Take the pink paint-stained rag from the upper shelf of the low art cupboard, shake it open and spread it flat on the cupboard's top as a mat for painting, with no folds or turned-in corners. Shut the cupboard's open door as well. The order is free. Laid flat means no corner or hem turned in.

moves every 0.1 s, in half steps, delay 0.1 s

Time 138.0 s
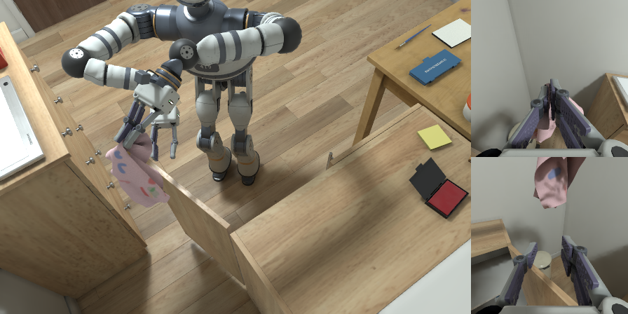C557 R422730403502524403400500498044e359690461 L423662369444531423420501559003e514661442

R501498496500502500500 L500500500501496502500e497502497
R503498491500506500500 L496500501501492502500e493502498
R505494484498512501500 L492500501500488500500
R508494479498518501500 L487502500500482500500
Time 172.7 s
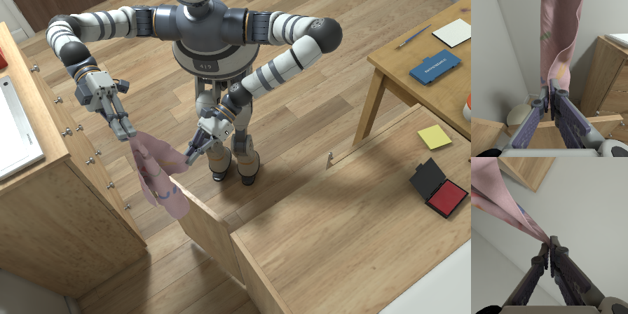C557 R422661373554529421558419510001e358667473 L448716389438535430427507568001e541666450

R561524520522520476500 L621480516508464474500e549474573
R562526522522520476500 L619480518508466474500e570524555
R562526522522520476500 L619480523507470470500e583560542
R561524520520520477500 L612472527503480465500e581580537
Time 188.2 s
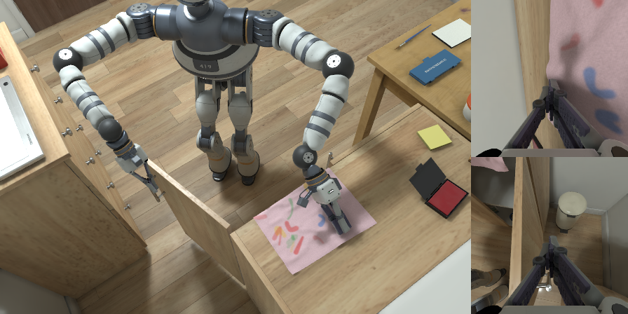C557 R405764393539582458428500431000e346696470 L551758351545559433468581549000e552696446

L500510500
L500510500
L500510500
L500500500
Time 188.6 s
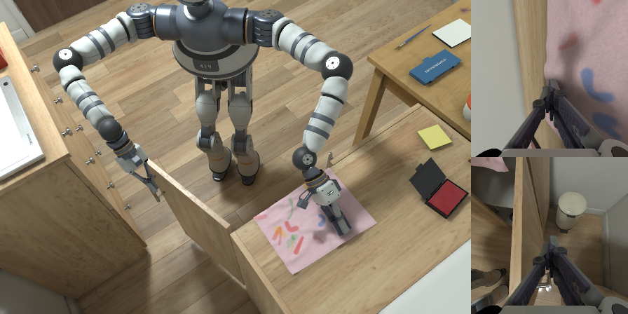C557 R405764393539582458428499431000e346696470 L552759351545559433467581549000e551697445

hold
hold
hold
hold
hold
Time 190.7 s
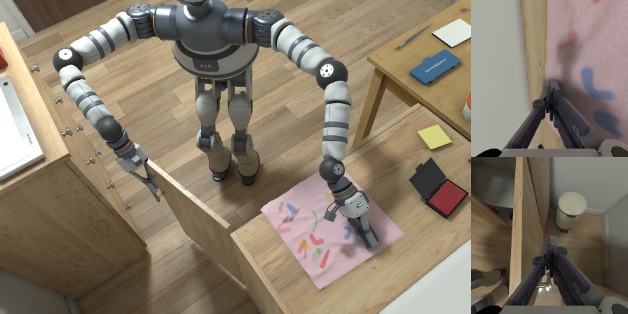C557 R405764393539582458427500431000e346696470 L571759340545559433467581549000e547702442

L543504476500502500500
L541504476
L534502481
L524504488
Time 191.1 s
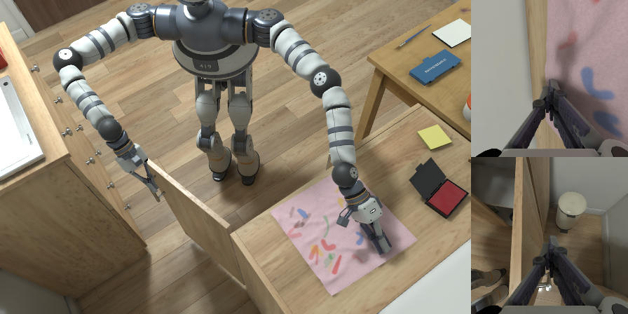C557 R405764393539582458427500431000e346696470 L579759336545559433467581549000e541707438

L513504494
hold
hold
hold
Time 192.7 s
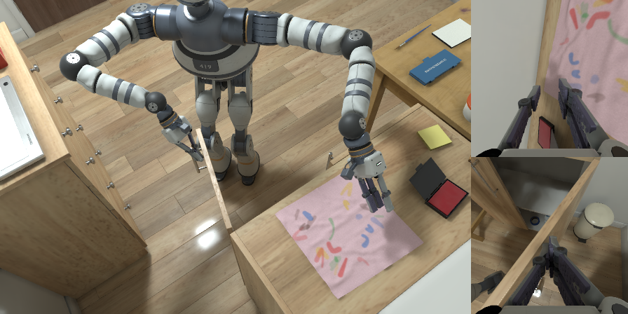C557 R447764422549578460437499422000e357697462 L574736364532566432446571544032e570695469

R618500514491496486500 L475456598500496525500
R620500501491498484500 L477456598500496525508
R618498489488500483500 L477456598500496527500
R618498476485504480500 L477458598498496528508
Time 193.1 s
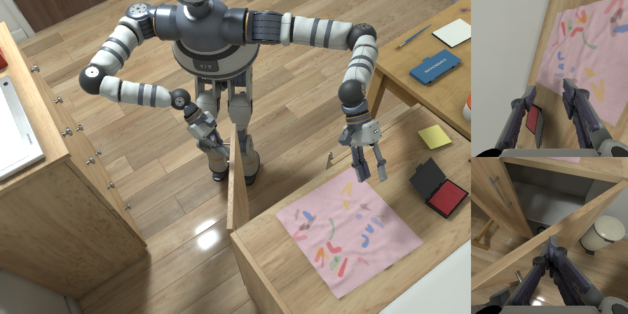C557 R466764424555572458439500421000e368703455 L570729380524569432435564542048e575702481

R613500466482508478500 L475456598498496526500e509540560
R609500454482512478500 L476458594499496523503e506530557
R599500449483514480500 L481466578500496519500e501522542
R590500446484516482500 L487476557501498516500
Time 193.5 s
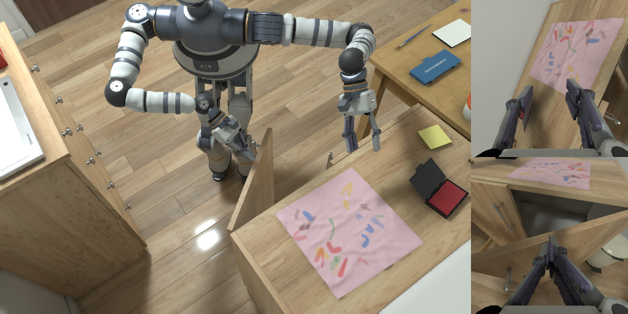C557 R488764417561560448435500424000e384715451 L566720398514571431425553539060e577711493

R572498449485514486500 L493486530
R555504455488514489500 L497498511
R541502459489512491500
R539502458491512490500
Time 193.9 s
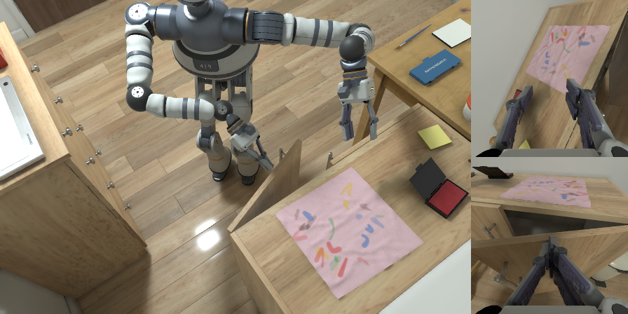C557 R501764408560550438428500430000e399723452 L565718404511572431422549539060e577715497

R535502457491512490500
R534502455489514493500
R531504454489514493500
R529502455489514493500
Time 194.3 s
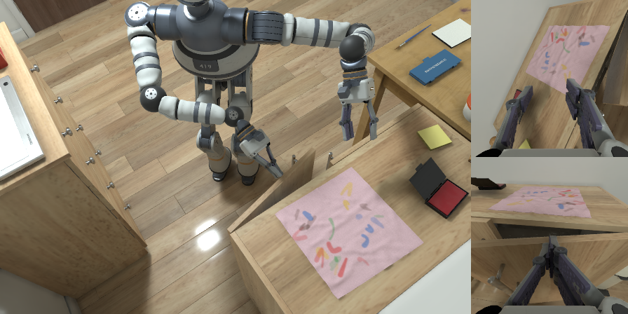C557 R508764401558543431423500436000e409727455 L565718404511572431422549539060e577714497

R518498465492512494500
R505492484494508496500
R485480511495506497500
R471472533500504500512
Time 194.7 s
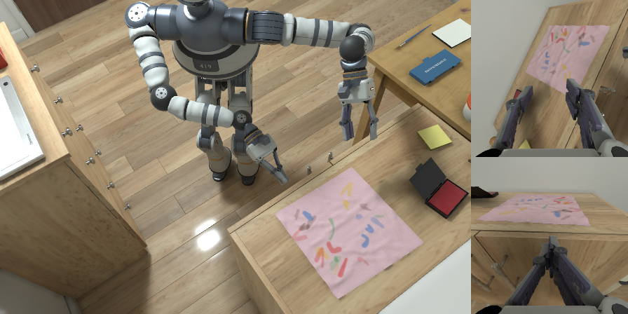C557 R511762396554537425419500441000e415730457 L565718404511572431422549539060e577714496

R459464541506506504500
R453460536513510508532
R448458527521514514500
R444456520529518518538
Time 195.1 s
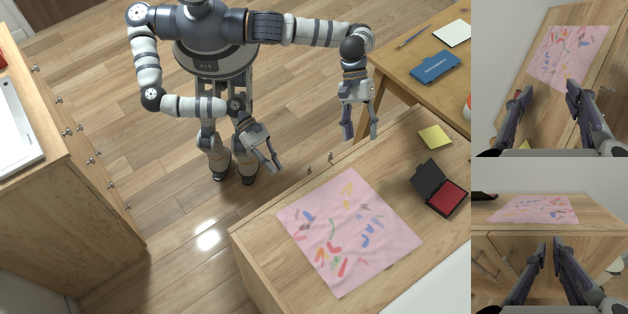C557 R503755404549544425416501446033e408725454 L565718404511572431422549539060e577714497

R440456517532520521500
R442458517531520519516
R454466513526516517500
R465476509519512513500
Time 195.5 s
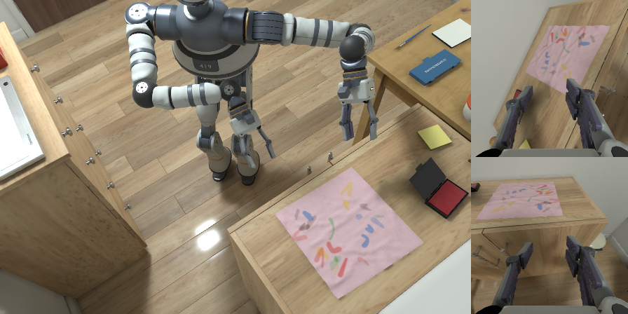C557 R493747407535562430410501457060e406716451 L565718404511572431422549539060e577714497

R481488506511506509500
hold
R498498501
hold
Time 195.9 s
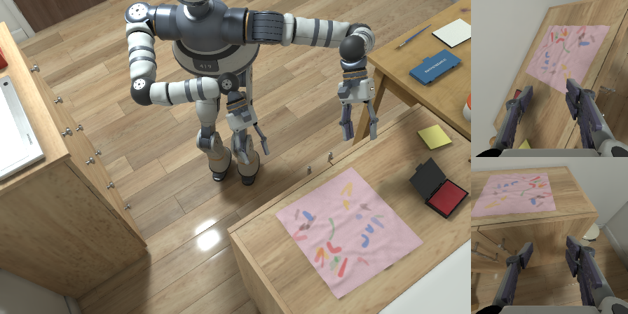C557 R490745408531567432409500459060e406714451 L565718404511572431422549539060e577714497

hold
hold
hold
hold
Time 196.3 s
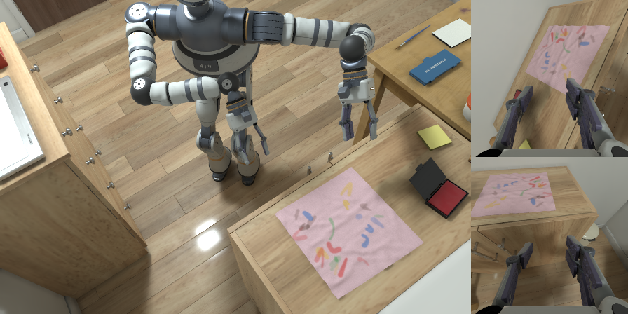C557 R490745408530567432409500459060e406714451 L565718404511572431422549539060e577714496

hold
hold
hold
hold
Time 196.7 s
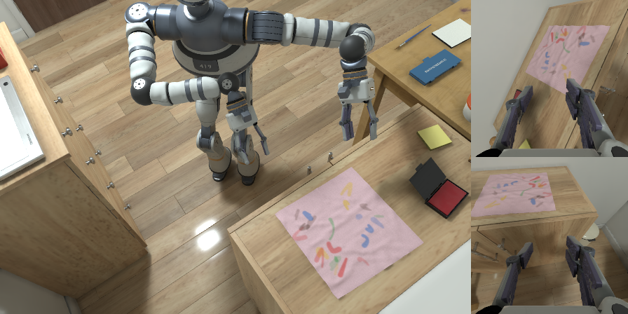C557 R490745408530567432409500459060e406714451 L565718404511572431422549539060e577714496

done
